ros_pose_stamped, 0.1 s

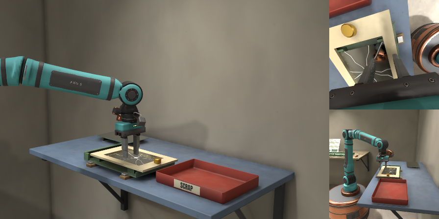R 624 -259 81, 1 -1 -100, -99 -12 -1, 42. Base. Camera -182 -1445 492, 62 76 -17, 78 -63 1
pose: {position: {x: 0.6240, y: -0.2589, z: 0.0810}, orientation: {x: -0.749, y: 0.662, z: -0.007, w: 0.002}}
gripper: {position: 0.0416}
base: {forward: 0.0000, left: 0.0000, turn_left: 0.000}

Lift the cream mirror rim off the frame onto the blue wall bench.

pose: {position: {x: 0.5984, y: -0.2321, z: 0.0630}, orientation: {x: -0.757, y: 0.654, z: -0.002, w: 0.002}}
base: {forward: 0.0002, left: 0.0001, turn_left: 0.000}
